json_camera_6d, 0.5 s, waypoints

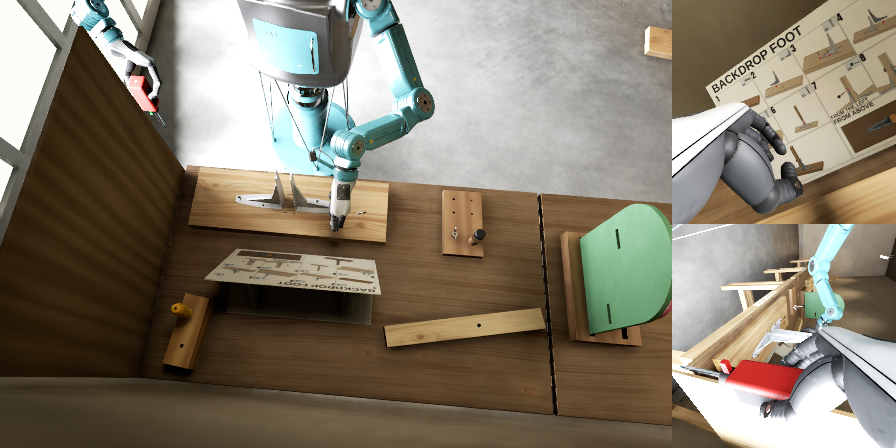R -532 -364 1220, -5 89 45, 100 8 -4, 36, tips 16 19 124, 21 70 125, 4 71 125. L -10 -10 1209, -18 50 85, -9 -87 49, 5, tips 18 -32 106, 18 -61 108, 6 -44 72. Base. Camera 1294, 1 -33 -94
{"right": {"position": [-0.532, -0.364, 1.220], "rotation": [0.067, -0.445, 0.893, 0.996, 0.077, -0.037], "gripper": 0.036, "thumb": [0.016, 0.019, 0.124], "index": [0.021, 0.070, 0.125], "middle": [0.004, 0.071, 0.125]}, "left": {"position": [-0.010, -0.010, 1.209], "rotation": [-0.980, -0.013, -0.199, -0.088, -0.868, 0.489], "gripper": 0.005, "thumb": [0.018, -0.032, 0.106], "index": [0.018, -0.061, 0.108], "middle": [0.006, -0.044, 0.072]}, "base": [0.000, 0.000, 0.000]}

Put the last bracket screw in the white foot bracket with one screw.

{"right": {"position": [-0.532, -0.365, 1.219], "rotation": [0.067, -0.445, 0.893, 0.996, 0.077, -0.036], "gripper": 0.021, "thumb": [0.018, 0.052, 0.114], "index": [0.020, 0.048, 0.118], "middle": [0.005, 0.060, 0.122]}, "left": {"position": [0.088, -0.041, 1.322], "rotation": [-0.983, 0.170, -0.070, -0.184, -0.927, 0.327], "gripper": 0.009, "thumb": [0.018, -0.030, 0.106], "index": [0.018, -0.064, 0.108], "middle": [0.006, -0.044, 0.074]}, "base": [0.000, 0.000, 0.000]}
